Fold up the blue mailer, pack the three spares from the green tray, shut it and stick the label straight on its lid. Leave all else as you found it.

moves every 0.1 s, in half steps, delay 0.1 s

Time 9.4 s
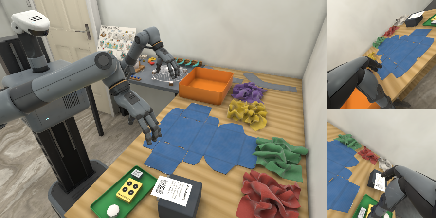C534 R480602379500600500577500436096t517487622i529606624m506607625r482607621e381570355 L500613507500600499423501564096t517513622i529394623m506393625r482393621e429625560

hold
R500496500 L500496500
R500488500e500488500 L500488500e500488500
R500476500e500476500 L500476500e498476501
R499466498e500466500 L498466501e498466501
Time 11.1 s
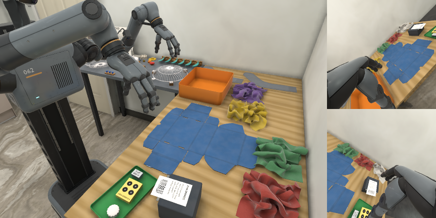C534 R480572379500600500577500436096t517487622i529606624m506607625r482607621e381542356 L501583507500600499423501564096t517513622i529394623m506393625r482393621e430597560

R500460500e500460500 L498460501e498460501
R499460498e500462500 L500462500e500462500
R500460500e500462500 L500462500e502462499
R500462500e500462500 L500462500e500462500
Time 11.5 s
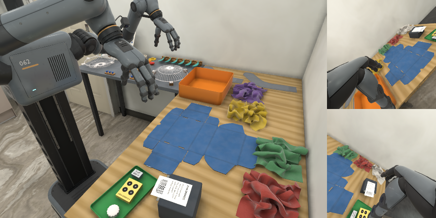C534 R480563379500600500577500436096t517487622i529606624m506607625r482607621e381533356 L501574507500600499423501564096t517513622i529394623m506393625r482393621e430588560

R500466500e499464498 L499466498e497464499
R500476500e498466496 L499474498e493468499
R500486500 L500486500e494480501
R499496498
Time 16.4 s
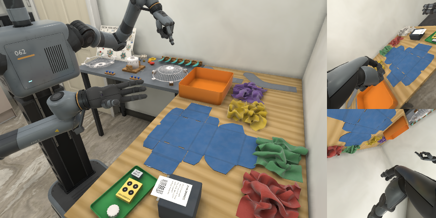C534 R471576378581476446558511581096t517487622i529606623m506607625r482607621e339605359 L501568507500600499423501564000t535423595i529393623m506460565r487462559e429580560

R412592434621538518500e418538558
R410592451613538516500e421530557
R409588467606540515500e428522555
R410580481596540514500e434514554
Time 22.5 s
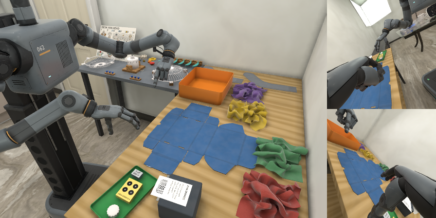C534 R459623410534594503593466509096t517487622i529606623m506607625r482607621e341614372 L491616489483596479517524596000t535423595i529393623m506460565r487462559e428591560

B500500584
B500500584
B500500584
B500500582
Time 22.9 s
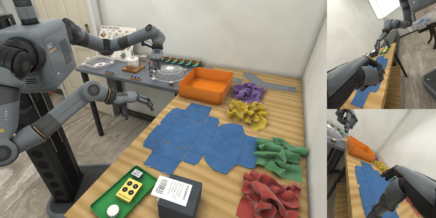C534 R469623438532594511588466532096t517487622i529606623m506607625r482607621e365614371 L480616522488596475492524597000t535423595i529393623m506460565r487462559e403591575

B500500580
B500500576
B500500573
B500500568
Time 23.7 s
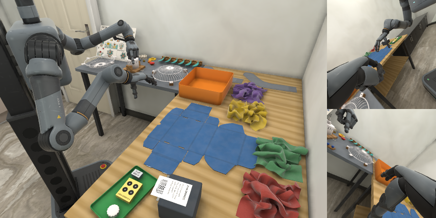C534 R470623489525594524567466566096t517487622i529606623m506607625r482607621e404614384 L444616570500596473452524584000t535423595i529393623m506460565r487462559e351591585

R501500497 L501500497 B500500538
B500500530
L502500499 B500500523
B500500515
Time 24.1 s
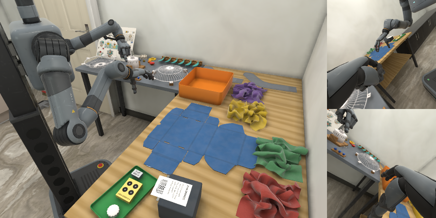C534 R466623502521594527558466574096t517487622i529606623m506607625r482607621e413614391 L431616580503596473442524578000t535423595i529393623m506460565r487462559e337591583

R501500497 L504498498 B500500508
hold
hold
hold
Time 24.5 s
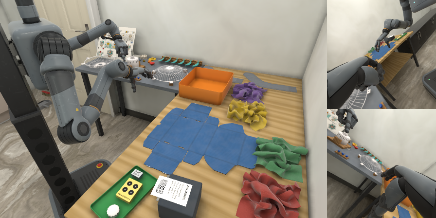C534 R465623505521594527556466575096t517487622i529606623m506607625r482607621e415614392 L428616582504596473440524576000t535423595i529393623m506460565r487462559e334591583

hold
hold
B504500501
B513500502
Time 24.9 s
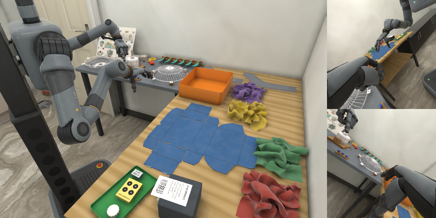C534 R465623505521594528556466575096t517487622i529606623m506607625r482607621e415614392 L428616582504596473440524576000t535423595i529393623m506460565r487462559e334591583

B526500503
B539500505
B550500507
B557501508
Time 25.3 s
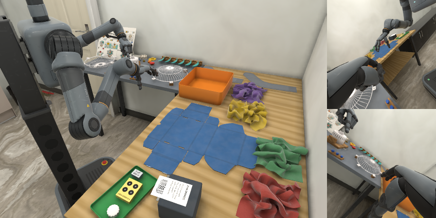C534 R475622513521594528555465576096t517487622i529606623m506607625r482607621e424614399 L437615590505596473439524576000t535423595i529393623m506460565r487462559e341591589

B561501508
B562500507
B560500505
B555500507
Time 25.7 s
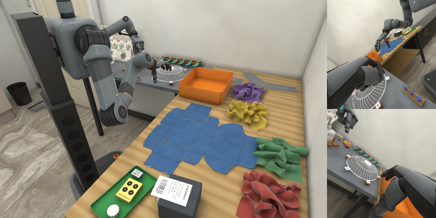C534 R495623533520594528554466577096t517487622i529606623m506607625r482607621e446614416 L456616608505596473437524574000t535423595i529393623m506460565r487462559e359591604

B547500507
B538500505
B526500504
B513500502
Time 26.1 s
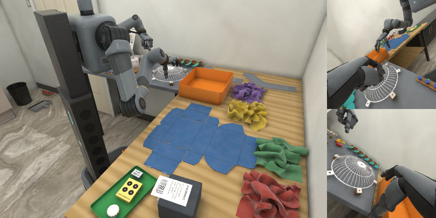C534 R510623547519594528552466578096t517487622i529606623m506607625r482607621e464614430 L469616622505596473436524573000t535423595i529393623m506460565r487462559e374591617

B503500498
B499500490
B499500480
B500500470
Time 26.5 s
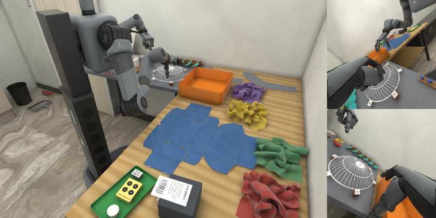C534 R511622546520594528553465577096t517487622i529606623m506607625r482607621e466614432 L471616621505596473437524574000t535423595i529393623m506460565r487462559e377591619

R504502500 L505502502 B500500463
B500500456
L501498497 B500500450
L500498496 B500500443
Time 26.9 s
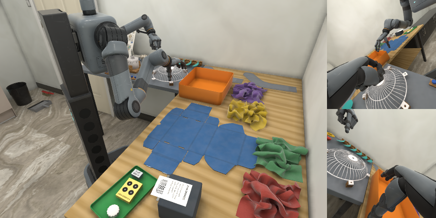C534 R516623533523594526562466571096t517487622i529606623m506607625r482607621e458614426 L485616613502596473446524581000t535423595i529393623m506460565r487462559e389591621

R501500497 B500500438
B500500432
B500500427
B500500423
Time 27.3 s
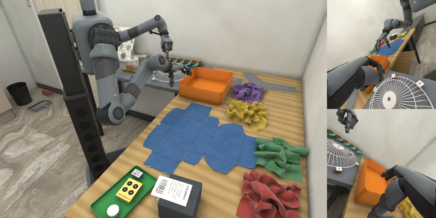C534 R520623511527594521574466558096t517487622i529606623m506607625r482607621e443614417 L505616595497596473463524590000t535423595i529393623m506460565r487462559e411591622

B500500420
B500500418
B500500417
B500500417
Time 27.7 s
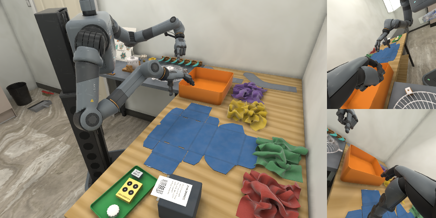C534 R519623483531594514586466538096t517487622i529606623m506607625r482607621e422614410 L524616567490596475485524596000t535423595i529393623m506460565r487462559e439591616

B500500417
B500500418
B500500420
B500500424
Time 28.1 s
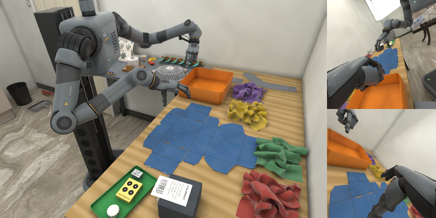C534 R510623455534594506593466516096t517487622i529606623m506607625r482607621e399614408 L537616536484596478509524597000t535423595i529393623m506460565r487462559e466591604

B500500429
B500500434
B500500440
B500500447
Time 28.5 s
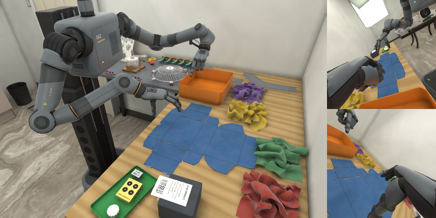C534 R498623433534594498594466496096t517487622i529606623m506607625r482607621e378614411 L541616507480596482529524593000t535423595i529393623m506460565r487462559e487591588

B500500454
B500500461
R501500502 B500500469
L499500503 B500500477
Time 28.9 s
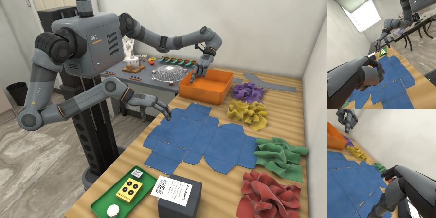C534 R488623421534594494592466483096t517487622i529606623m506607625r482607621e365614416 L540616488478596484541524588000t535423595i529393623m506460565r487462559e499591575

R501500502 B500500486
L500500504 B500500494
hold
R501498502
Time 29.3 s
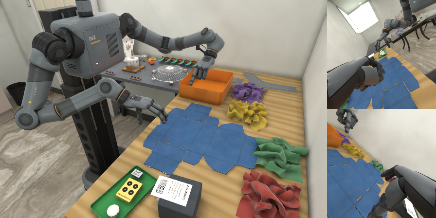C534 R485623418534594493592466480096t517487622i529606623m506607625r482607621e361614418 L540616484477596485545524586000t535423595i529393623m506460565r487462559e502591570

hold
R500500500
hold
hold
hold
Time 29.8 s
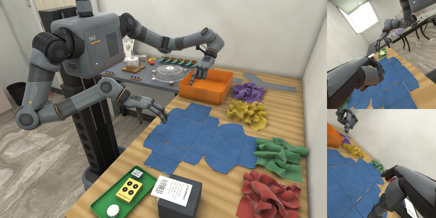C534 R485623419534594493592466480096t517487622i529606623m506607625r482607621e362614418 L540616484477596485545524586000t535423595i529393623m506460565r487462559e502591570

R510508485502504508500t500505501i500496501m500495500r500495500 L505512502504486498500
R522516470506508515500t500510502i499490501m500489500r501490500 L513522502510472497500
R526520463507510517500t500510501i499489501m500488500r501488500 L516528505511466496500
R525520462507510517500t500512501i499488500m500488500r501488500 L516528505511466496500
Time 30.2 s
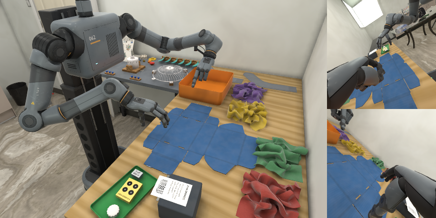C534 R488625415527596494593473476089t517494623i528599625m506600625r483600621e366615415 L541619484480597487533519592000t535423595i529393623m506460565r487462559e500592572

R526520463507510517500t500512500i499488500m500488500r501488500 L514526504509466495500
R524520464507510517500t500512500i499488500m500488500r501488500 L514526504509466495500
R524520464505510518500t500504500i500499500m500498500r501494500 L514528504511466496500
R526520463505510518500t500510500i500495500m500497500r500495500 L515528503511466496500
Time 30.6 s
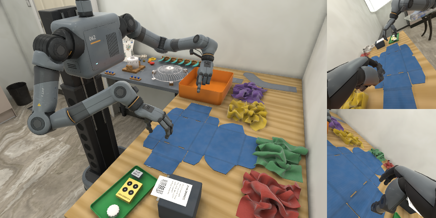C534 R493630407513599498594487468060t517508624i527584625m506585625r484585621e377616411 L545625485486598490508511599000t535423595i529393623m506460565r487462559e496593577

R526520463507510517500t500501500i500498500m500498500r500498500 L515528503511466494500
R526520463507510517500t500503500i500496500m500495500r500497500 L514526504511466494500
R524520464504510516500t500508499i500495499 L514526504511466496500
R524520464504510516500t501523497i499488499m500494499r500499500 L515528503511466496500
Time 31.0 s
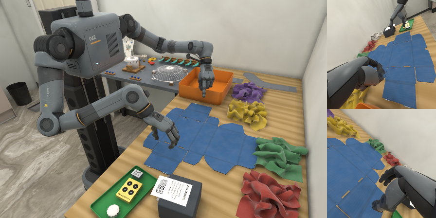C534 R498634399500600502592501461055t517511624i527582625m506583625r484582621e388615407 L548631486491599495483503598000t535423595i529393623m506460565r487462559e494594580

R524522464506510515500t500502500i500498500m500498500 L515530503509466495500
R523524467506508515500t500493500i500503500m500501500 L515528503509468495500
R519526472505508513500m500502500 L514526504511468496500
R514528476503506510500m500501500 L514528504511466496500
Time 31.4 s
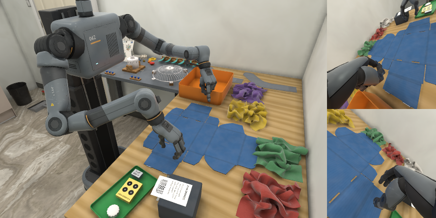C534 R503640392488599507588514455047t517517623i526579624m506581624r484581621e398614404 L552637487493600501459496591000t535423595i529393623m506460565r487462559e492596580

R511534483502504508500 L513534502509470495500
R508538489 L511544503507478496500
R504540495501502502500 L506558503505486497500
R501542497 L502566504
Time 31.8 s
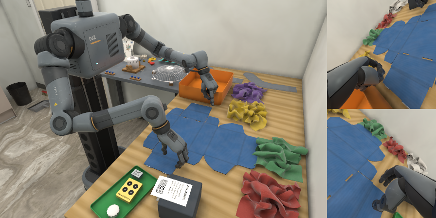C534 R505647388484598509586519453052t517513623i527581624m506581624r484581621e403613404 L554646488495600506441492581000t535423595i529393623m506460565r487462559e490599577

R500526500 L498542501
L500514500
hold
hold
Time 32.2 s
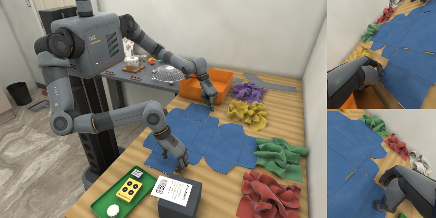C534 R505652388483598510586519452052t517513623i527581624m506581624r484581621e403614405 L554653488495600507440492580000t535423595i529393623m506460565r487462559e488602575

hold
R498502501 L498504501
R498506501 L496508502
R498506501 L498508501
hold
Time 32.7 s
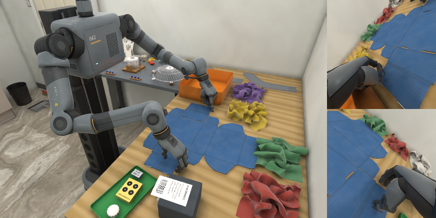C534 R505652388483598510586519452052t517513623i527581624m506581624r484581621e402614405 L554654488495600507440492580000t535423595i529393623m506460565r487462559e488602576

R498502501 L500502500
R496502502 L498502501
R488502507 L488504507
R479502511 L477504512
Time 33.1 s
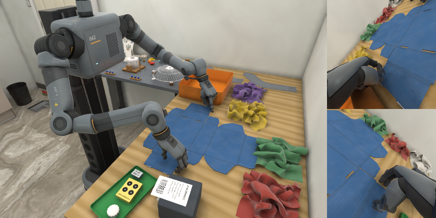C534 R504653389483598510586519452052t517513623i527581624m506581624r484581621e402614406 L554655488495600507440492580000t535423595i529393623m506460565r487462559e488603576

R472502515 L472502515i500497498
R470504516 L472502515i500497498
R474502514 L474502514i500497497
R474500514i500500501 L474504514i500496497
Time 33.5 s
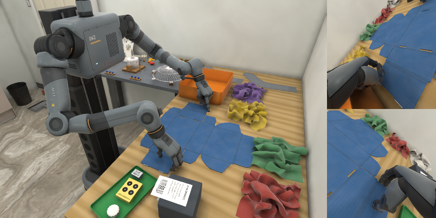C534 R499653391484598509586519452052t517513623i527581624m506581624r484581621e397615407 L549655491495600506440492580000t535423595i529393623m506460565r487462559e484603580

R474500514 L474504514i500497497
R474500514 L474502514i500498497
R472500515 L472502515i500500498
R472500515i500498500 L474502514
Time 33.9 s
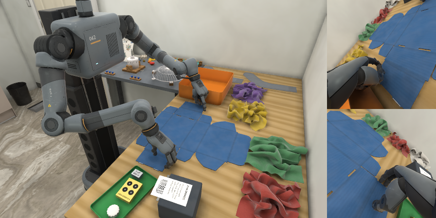C534 R494653395484598509586519452053t517512623i527582625m506581624r484581621e391616408 L543656494495600506440492580000t535423595i530388619m506460565r487462559e479602584

R474498514 L473502513i500496498
R475498513 L474502512i500497499
R484498509 L484502509i500502502
R495500503
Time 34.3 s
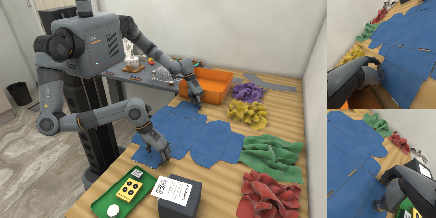C534 R488653398484598509586519452052t517512623i527581625m506581624r484581621e385617410 L537656497495600507440492580000t535423595i530385617m506460565r487462559e475602588

Li499505503
Ri500501499
R502498499 L500498500i499505503
R501486502i500501500 L500478500i500502502
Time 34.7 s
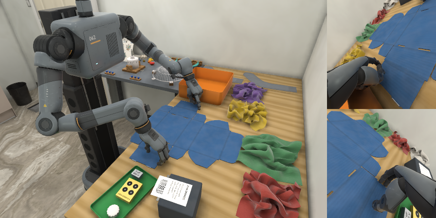C534 R487653398484598510586519452052t517512623i527580625m506581624r484581621e385617410 L537656498496600506440492580000t535423595i530388619m506460565r487462559e474601588

R502474504 L504458491i500504502
R505472504 L515464465495496496500i500501500
R507474508 L525482436490494490500i500500499
R517482518499498498500 L532496417486492487500i500498499
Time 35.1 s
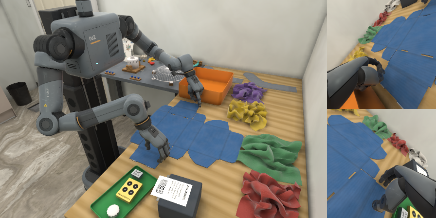C534 R488648399484598509586519452052t517512623i527581625m506581624r484581621e386617410 L538650494497600505439494579000t535423595i529392621m506460565r487462559e477601587

R527490529 L536500407485490485500
R530494534497498499500 L538502406485490485500
R532494537499496498500 L538502406485490485500
R534496541499496498500 L537504405484490484500
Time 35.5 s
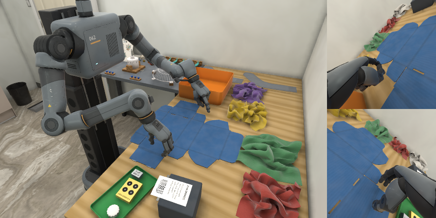C534 R492646404484598508587518453052t517512623i527581625m506581624r484581621e391617410 L546649475506600495434508575000t535423595i530390620m506460565r487462559e480610572

R534498541498496496500 L535504406482490485500
R533502539 L537504409483490486500
R533502539499498498500 L537508414486490487500
R532506537499498498500 L538516424490492490500
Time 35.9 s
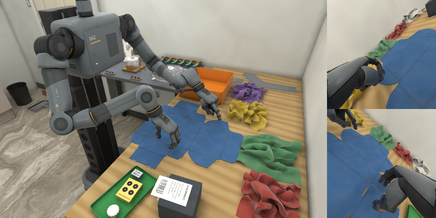C534 R500645413486599507588516455052t517512623i527581625m506581624r484581621e398618413 L554650454516597484430523568000t535423595i530390620m506460565r487462559e482615554

R531506536499496498500 L539524438493496492500
R525512530 L541530450
R522518524 L542534456
R518522520501500497500 L541534459
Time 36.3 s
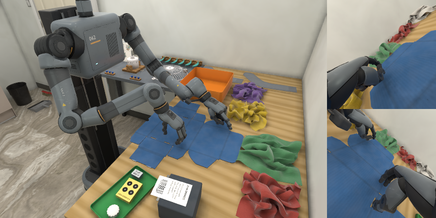C534 R506647420486599506589515457052t517512623i527581625m506581624r484581621e404619415 L562654439522596480429529564000t535423595i530390620m506460565r487462559e485615539

R515522519 L538532461
R508514510 L523518476
R504504503 L508506493
hold
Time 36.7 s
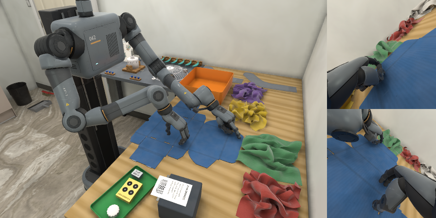C534 R510651424487599506589514457052t517512623i527581625m506581624r484581621e406619417 L569660431522596480429529564000t535423595i530390620m506460565r487462559e488611527

hold
hold
Li500501501
L500502500
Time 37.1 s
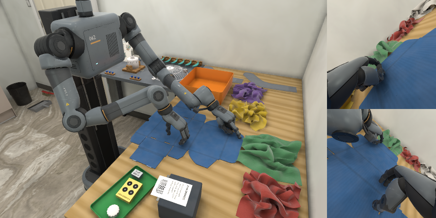C534 R510651424487599506589514457052t517512623i527581625m506581624r484581621e406619417 L570660431522595480429530564000t535423595i530389620m506460565r487462559e488611527

hold
L502502499
hold
hold
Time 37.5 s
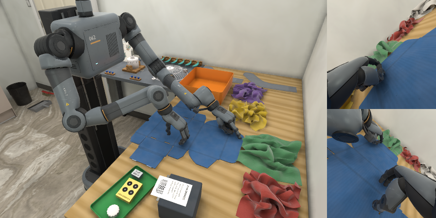C534 R510651424488599506589514457052t517512623i527581625m506581624r484581621e406619417 L570660431523595480429530564000t535423595i530389621m506460565r487462559e488611527

hold
R500502500
R500508500
R500512500 Li500500499
R500512500
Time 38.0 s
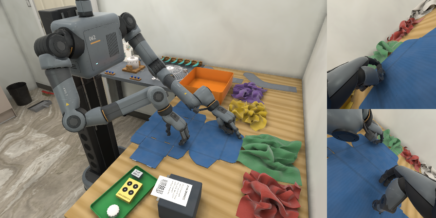C534 R510652424487599506589514457052t517512623i527581625m506581624r484581621e406619417 L570660431523595480429530564000t535423595i530389621m506460565r487462559e488611527

R500512500 Li500501500
R498514501 L500502500
R498514501 Li500502501
hold
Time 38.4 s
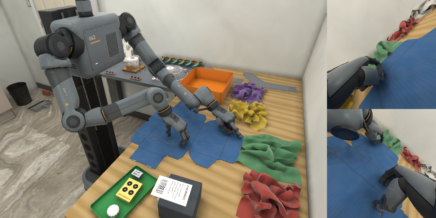C534 R510653424489599506589512457052t517512623i527580625m506581624r484581621e405619418 L570660431523595480429530564000t535423595i530389620m506460565r487462559e488611527

R498514501500500504500i500502500 Li500503501
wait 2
Ri500503501
Rm500501501
Ri500504501 Li500503502
L502504499
Rm500501500 L505504497
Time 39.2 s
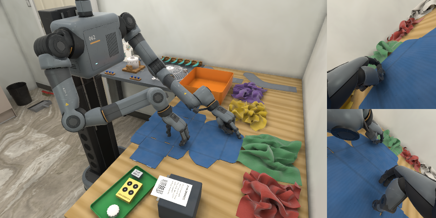C534 R510653424489599505589512457051t517512623i526579625m506581625r484581621e405619418 L569660431523595480429530564000t535423595i530389621m506460565r487462559e488611527

Ri500505500 L511504496
L517504493
L519506492i500502500
L520504491501498502500i500502500
